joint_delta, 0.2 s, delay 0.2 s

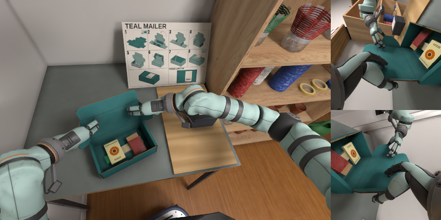R joints 50 42 -48 102 71 -42 -24, 535 -32 166, 58 20 -79, 5 96 28, 67, tips 12 -1 104, 18 79 106, 3 78 105. L joints 24 17 1 109 79 -87 -41, 522 155 166, 59 -13 -79, -18 94 -28, 56, tips 12 -7 105, 18 -75 106, 4 -77 105. Torso joints 314. Base. Camera 230 78 654, 47 -32 -82, -43 -90 11

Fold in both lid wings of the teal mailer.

R482443526529365390719499t502501500i500500500m499501500 L494461473542380488637510t501508499i500495499m500497500 B500500500
